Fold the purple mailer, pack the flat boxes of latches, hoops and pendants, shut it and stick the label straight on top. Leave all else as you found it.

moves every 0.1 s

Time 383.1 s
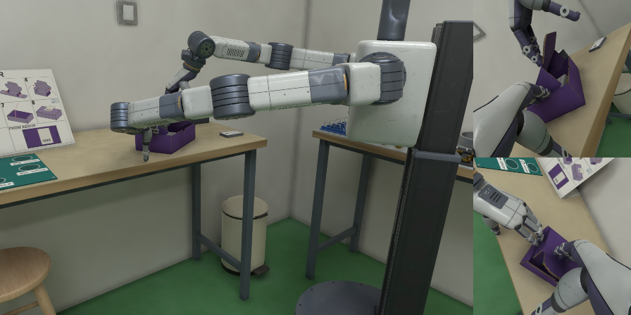C518 R457556544519598495405520525096t516488623i521606624m504606625r488607621l472605602e538513585 L434581524501589546495546412096t515512623i521391623m504389624r487393622l472397603e499531449

R477527507498500492500 Li500518505m499527503
R474525507500500499500 Lm499527503
R476523507502500506500m500501500 Lm500528503
R484518505503500510500e502505511 Li500517505
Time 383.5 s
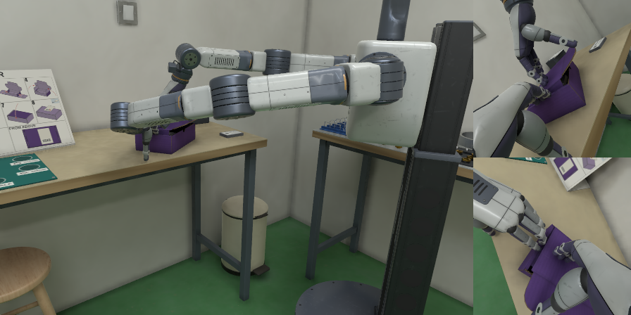C518 R449566545526596493407527525096t516488623i521606624m504605625r488607621l472605602e536518574 L434581524501588547494547412096t515512623i521393624m504390624r487393622l472397603e499531449

R493512503503500511500 Lm500529503
R499510501503500511500m500502500 Lm500529502
R500510500503500512500 Li501516504m500529502
R499509500503500512500t499500500
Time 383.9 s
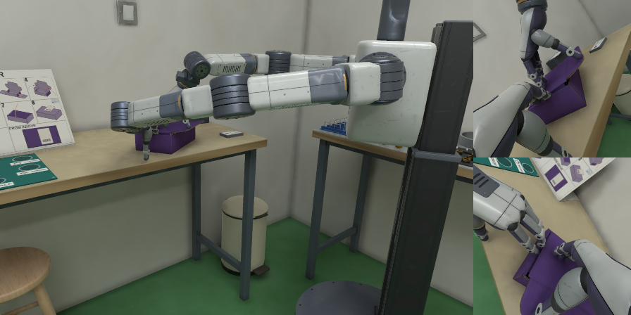C518 R448570546506600499404506526096t516488623i521606624m504607625r488607621l472605602e538518585 L434581524501588547495547412096t515512623i520396625m504392625r487393622l472397603e499531449

R499510500503500511500m500499500
R499510500503500511500 Li501513503m500528501
R499511500503500511500
R499511500503500511500 Li501512503
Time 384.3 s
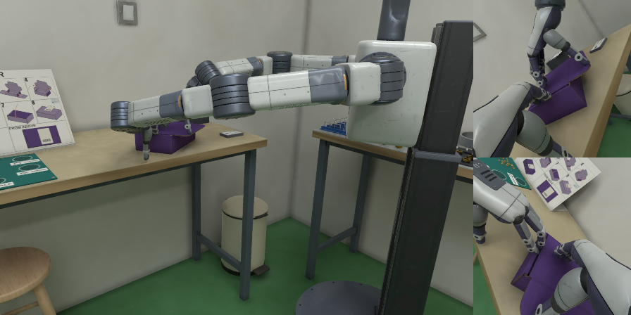C518 R448572546488599503404488526096t515487623i521606624m504606625r488607621l472605602e540520592 L434580524501588547495547412096t515512623i521397625m504393625r487393622l472397603e499531449

R499512500503500511500e503502508 Li501511503m500528501
R499512500503500511500t499502500
R499512500503500511500
R501513500504500511500 Li502510503
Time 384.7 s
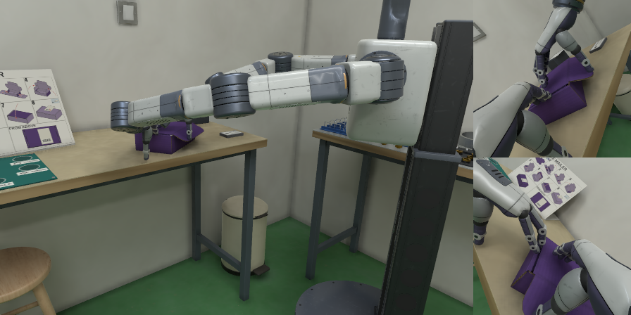C518 R449574546473596507407473525096t514489623i521606624m504606625r488607621l472605602e542521596 L434580524501588547495547412096t515512623i521397625m504393625r487393622l472397603e499530449

R502513499504500512500t500499500 Li502510502
R501514499504500512500 Li502510502
R499514501504500512500t501498499 Li502509502m500529500
R496512502504500513500t502501500 Li502508502
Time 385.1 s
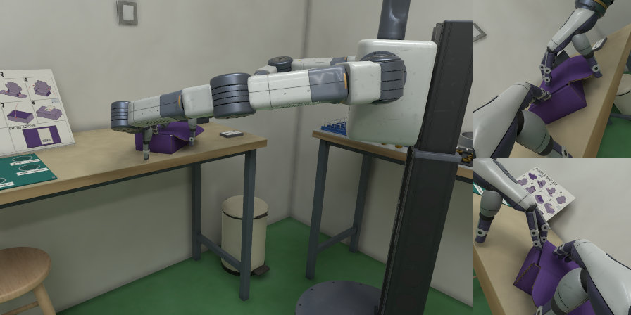C518 R451577545457589511413455523096t514486622i521606624m504606625r488607621l472605602e543526598 L434580524501588547495547412096t515512623i521396625m504393625r487393622l472397603e499530449

R496511502504500513500t501502500e501510500 Li502507501
R496508501502500508500t501502501 Li502506501
Rt500501501 Li502505501
R496504501500501500500 Li502504501
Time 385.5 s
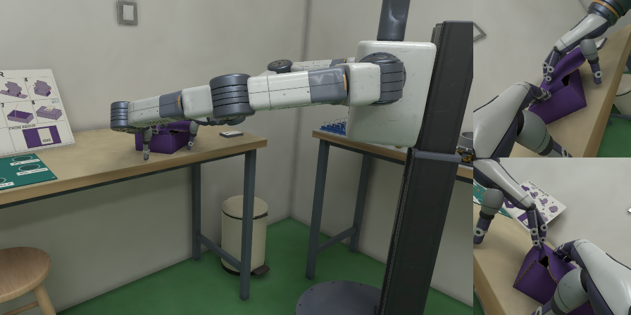C518 R451579545444581514421442521096t516488623i521606624m504607625r488607621l472605602e543529598 L434580524501588547495547412096t515512623i521396625m504393625r487393622l472397603e499531449

hold
Li502503501m500530501
hold
Li502503501m500531501
R496505500i501499501 Li502502500
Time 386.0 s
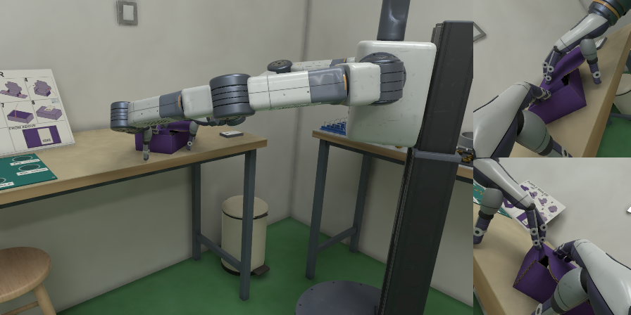C518 R451579545443581515422441521096t516488623i521606624m504607625r488607621l472605602e543529598 L434581524501588547495547412096t515512623i521394624m504392625r487393622l472397603e499531449

Lm500532501
Ri501499500m500498501
Li501501500
Ri500499500 Lm500533501
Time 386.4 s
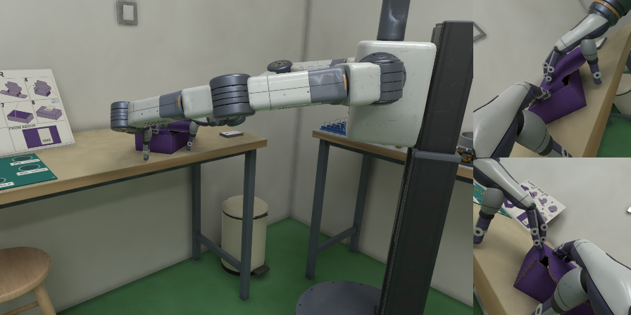C518 R451579545443581515422441521096t515488623i522606624m504607625r488607621l472605602e543529597 L434581524501588547495547412096t515512623i521394624m504392625r487393622l472397603e499531449

Li501500500
Ri500497501m500498500
Ri500496501 Li501500499
Ri499495501 Lm500533500
Ri499494502 Li501499499
Ri499492503
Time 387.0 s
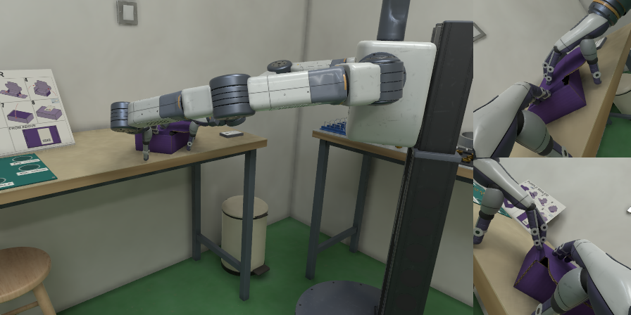C518 R451579545443581515422441521096t515488623i521604624m504606625r488607621l472605602e543529597 L434581524500588547494547412096t515512623i521393624m504391624r487393622l472397603e499531449

Ri500492502 Lm500534501
Rm500501500
Rt499500500i500494501m500501500
R496505501
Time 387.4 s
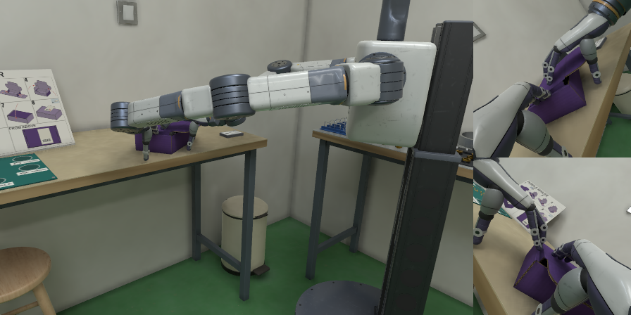C518 R451579545443581515422441521096t515487623i521601625m504606626r488607621l472605602e543529597 L434581524500588547494547412096t515512623i521393623m504391624r487393622l472397603e499531449

R499503500499500496500i500493502
R505499499497500490500i500492502 Li501499499
R507495498496500485500
R504494498496500484500t500501500
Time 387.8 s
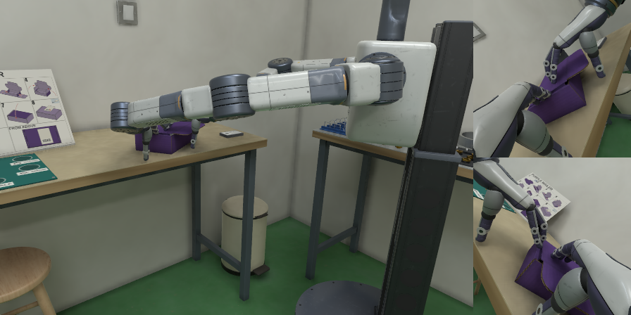C518 R453578545451586513417449523096t515487623i521598626m504606626r488607621l472605602e543526599 L434581524500588547494547412096t515512623i521393623m504391624r487393622l472397603e499531449

R500494499496500484500i499496501
R499495501495500483500e498483498
R497495501495500483500i500499500
R494495501495500484500 Li501498499
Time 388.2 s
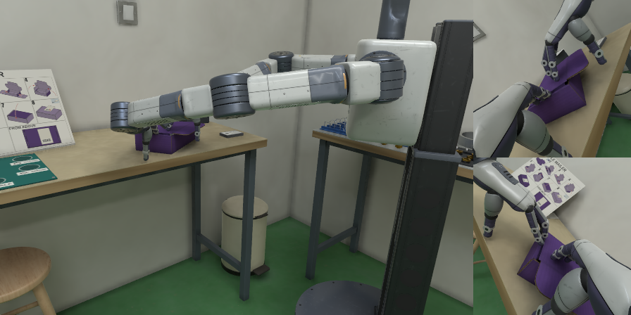C518 R456574544475597507407475525096t515488623i520595627m504606626r488607621l472605602e543519598 L434581524500589547494546412096t515512623i521392623m504391624r487393622l472397603e499530449

R492495502496500484500t500499500i500501499
R490495503496500484500
R488496503495500484500i500499501
R485497504496500486500i500499501
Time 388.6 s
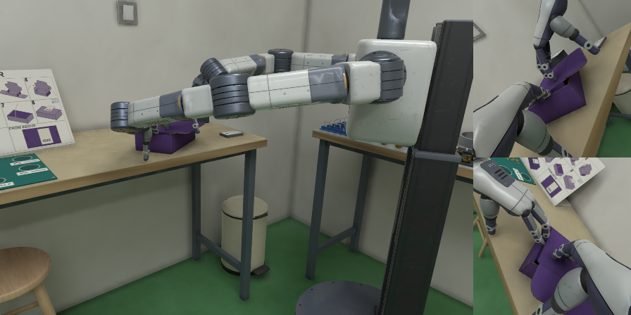C518 R455571544498600500403498526096t515487623i520596627m504606626r488607621l472605602e541517593 L434581524500588547494547412096t515512623i521392623m504391624r487393622l472397603e499530449

R483500505497500490500i501500500
R481504505i500503499
R483508505501500502500i500505498
R490509503503500508500i500504499
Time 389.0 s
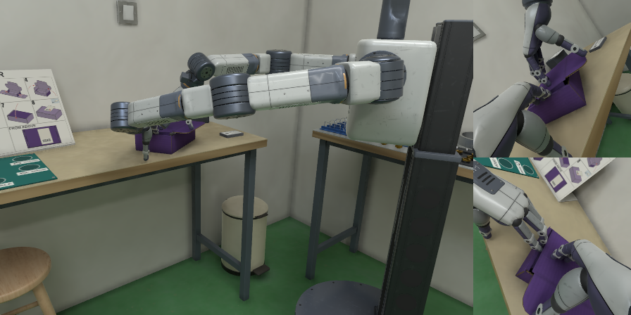C518 R449570545505600499403505526096t515487623i521597626m504606625r488607621l472605602e539518587 L434581524500588547494547412096t515512623i521392623m504391624r487393622l472397603e499530449

R496510502503500510500
R497511501503500511500i500505499e505499512
R497511501503500512500i500506499
R498510500503500512500t500501501i500505499
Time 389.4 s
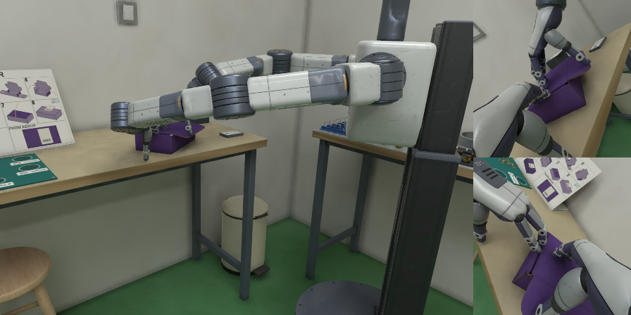C518 R449573546488599504404487525096t515486623i521603625m504606625r488607621l472605602e540518592 L434581524500588547494547412096t515512623i521392623m504391624r487393622l472397603e499531449

R498510500503500511500i500503499
R499511500503500511500t501502501 Li501498499
R500512500503500511500t501502501
R502513500503500511500
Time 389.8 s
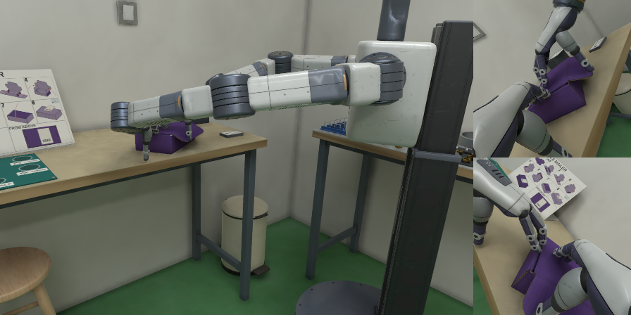C518 R449575546470595508408470525096t515489623i521603625m504606625r488607621l472605602e542520596 L434581524500588547494547412096t515512623i521392623m504391624r487393622l472397603e499531449

R503513499504500512500
R501514500504500512500
R496512501503501511500e501510500
R491509503503501509500e500507498
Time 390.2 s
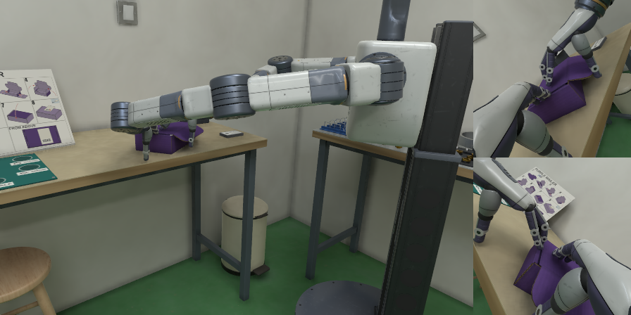C518 R451578545454588512415453523096t515485622i521603625m504606625r488607621l472605602e543525597 L434581524500589547494546412096t515512623i521392623m504391624r487393622l472397603e499531449

R490506503502500507500e498505496
Rt501506502e499504498
hold
Rt501508503
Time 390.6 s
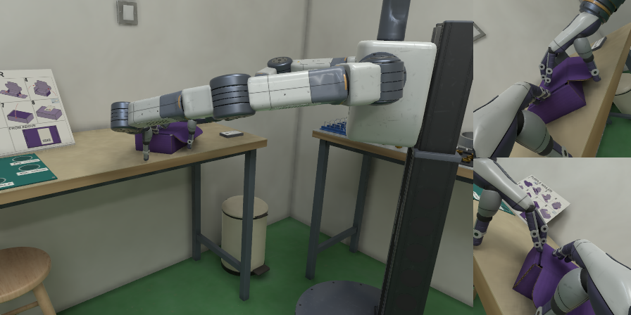C518 R450578545449585513418447522096t515484622i521603625m504606625r488607621l472605602e542526597 L434581524500589546494546412096t515512623i521392623m504391624r487393622l472397603e499531449

Rt501508503
Rt501509503
R492505503501501501500t501510503
R489506504t502510503
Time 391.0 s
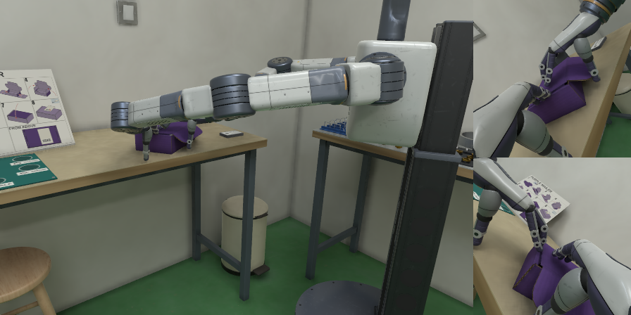C518 R450578545448584514418446521096t515485622i521603625m504606625r488607621l472605602e542526597 L434581524500589546495546412096t515512623i521392623m504391624r487393622l472397603e499531449

R487507505501501502500t502510503
R487506505
R488506504500500502500t501510503
R487505504
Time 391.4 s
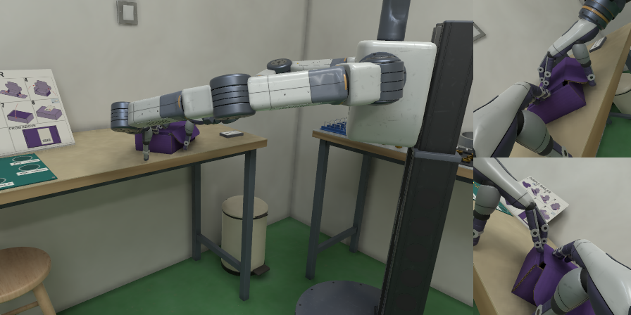C518 R447580546446583514420444521096t515487623i521603625m504606625r488607621l472605602e542528596 L434581524500589546494546412096t515512623i521392623m504391624r487393622l472397603e499531449

R489505504
Rt501510503
hold
R493504503501501500500t501511503i501503499
